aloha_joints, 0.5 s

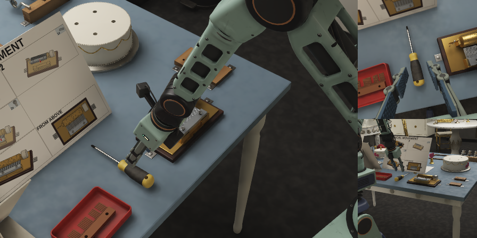R joints -23 39 -5 117 -8 0 16, 546 163 874, 40 8 -91, 21 -98 0, 47. Torso joints 404. Base. Camera -134 626 1859, 52 -44 -73, -64 -77 1
[-0.408, 0.686, -0.092, 2.043, -0.135, -0.006, 0.276, 0.34, 0.404, 0.000, 0.000, 0.000]

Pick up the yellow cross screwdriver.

[-0.434, 0.743, -0.107, 2.033, -0.121, -0.058, 0.287, 0.34, 0.404, 0.000, 0.000, 0.000]
